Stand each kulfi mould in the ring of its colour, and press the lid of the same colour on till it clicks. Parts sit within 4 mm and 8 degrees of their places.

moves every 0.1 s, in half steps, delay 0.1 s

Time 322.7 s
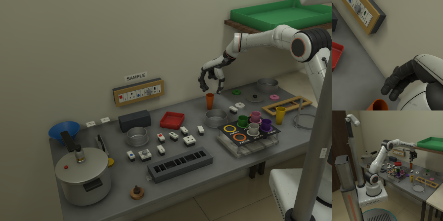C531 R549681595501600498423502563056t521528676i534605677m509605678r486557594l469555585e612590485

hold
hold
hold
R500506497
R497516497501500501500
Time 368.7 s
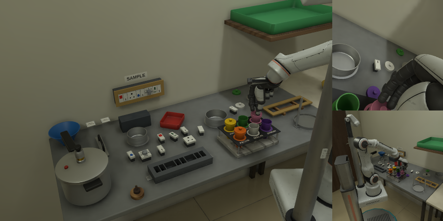C531 R591680536500600500491500600018t522547676i533586678m508585677r486559583l469558577e637569420

R503478500t499497500m501502500r500496506l501498506
R501460510t500501500m501501500r500497505l501499504
R499442528t500502500
R496450552500504500500t500503500r500500503l500500502
R494482576500514500500r500501502l500500501
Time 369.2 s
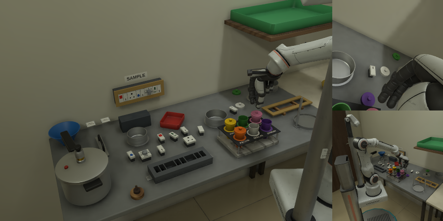C531 R591669543500600500492500600019t521546676i533586678m509587677r486555591l470555584e637569421

R493518587500522500500t500501500
R493538590500522500500r500501502
R493546590503520500500
R493550590503520500500
R493550587503518500500
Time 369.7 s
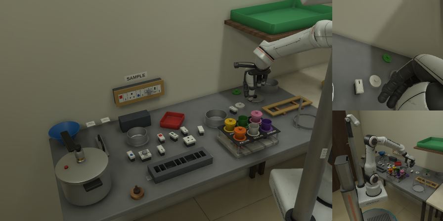C531 R589677565500600499510501600018t521547676i533586678m509587677r486557594l470555584e628569442

R495550586504518499500
R495550586504518499500
R495548586504518499500
R497540573503514500500
R496528552504510502500
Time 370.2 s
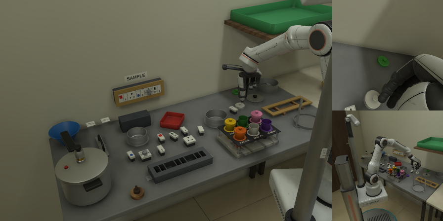C531 R587691588500600498526502597018t521547676i533586678m509587677r486557594l470555584e618578467

R499514528506506500500
R501504510
R501500501503502500500
hold
hold
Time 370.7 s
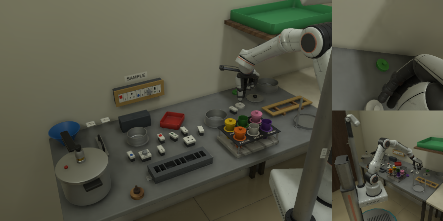C531 R587694594500600500530500595018t521547676i533586678m509587677r486557594l470555584e615582475

R503508503
R504518510
R504532513
R504538513t500502500i500496499m500498500
R504534507t500504500i500494499m500496500
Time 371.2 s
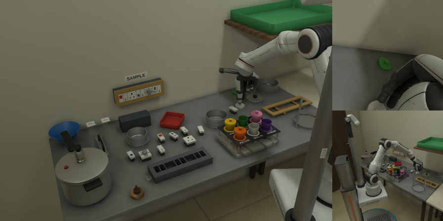C531 R587700597500600500530500595018t521547676i533586678m509587677r486557594l470555584e614584478

R503522500t500504500i500495500m500496500
R500508497t500504500i500496500m500496500
R501500499t500504500i500496500m500496500
R501500499t500504500i500495500m500495500
Rt500500499i500496500m499500500
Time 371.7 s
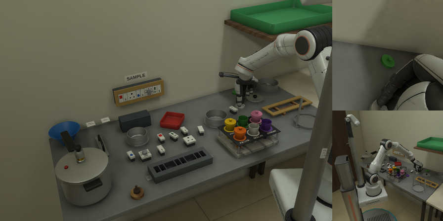C531 R587704597500600500530500595005t521552677i534577678m510580678r486557594l470555584e613586481

Rt500503499i500500499m499499499
Rt501507498i499499499m499497498r499501498l501501498
Rt501512497i499498499m500495498r500500496l501501496
Ri499496499m500495498r500500496
Rr500500496l501501496
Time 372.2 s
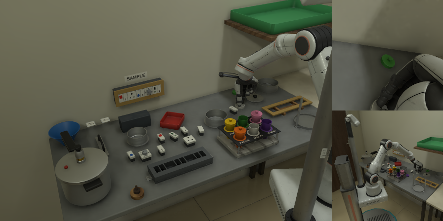C531 R587704597500600500530500595003t521554676i533577678m509580678r486557591l470556581e613586481

Rm500494498r500500496l501501497
Rr500500496l501501497
R503484497i499496498r500501496l500501497
R502462490
R500436467r499501496l500501497
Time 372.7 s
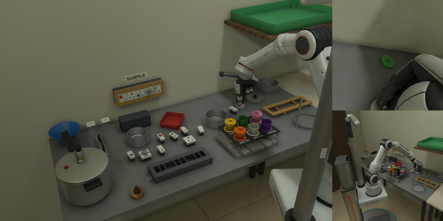C531 R587701597500600500530500595002t522554676i533576677m509580678r486558584l470558576e614585479

R498426439
R498428418r499501497l500501497
R499440407
R497448399t500510497r500502498
R499452398
